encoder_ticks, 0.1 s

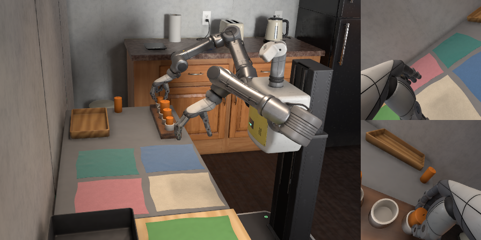R joints 22 124 -43 107 -76 30 -157, 481 -548 80, 1 1 -100, 97 -24 0, 29, tips 15 26 134, 26 71 135, 7 72 135, -11 47 60. L joints 91 89 -57 122 -91 83 -124, 493 259 224, 0 0 -100, -100 0 0, 104, tips 9 10 133, 25 -112 135, 7 -113 135, -11 -113 131. Torso joints 535. Base. Camera 862 1627 853, -21 -90 -38, -98 22 3
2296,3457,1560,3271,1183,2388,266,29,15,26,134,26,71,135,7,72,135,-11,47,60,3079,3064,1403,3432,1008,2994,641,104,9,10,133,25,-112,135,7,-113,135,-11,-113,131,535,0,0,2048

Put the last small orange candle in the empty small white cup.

2296,3457,1561,3271,1182,2388,267,15,16,40,131,25,64,134,7,65,133,-11,46,61,3079,3064,1403,3432,1008,2994,641,104,9,10,133,25,-112,135,7,-113,135,-11,-113,131,535,0,0,2048
